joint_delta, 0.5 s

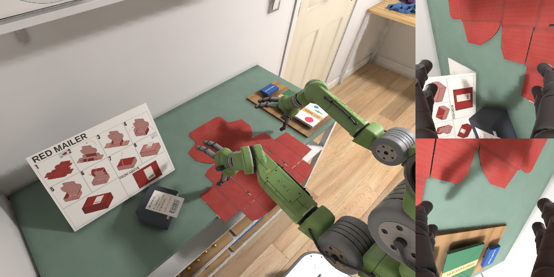R joints 4 -16 76 41 31 -78 -6, 650 -201 900, 58 10 -81, 73 37 57, 126, tips 18 -77 145, 18 78 145, -18 78 145, -18 -79 144. L joints -3 -41 96 42 13 -63 22, 607 182 913, 68 2 -73, -73 -1 -68, 126, tips 18 77 145, 18 -77 144, -18 -77 144, -18 78 144. Torso joints 707. Base. Camera 149 587 1703, 52 -44 -73, -64 -77 0

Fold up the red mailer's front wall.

R454547516435547302360500t500506502i500489504m500489504r500512505 L366318505711466364688490t500491503i500515503m500515503r500484504 B500500500
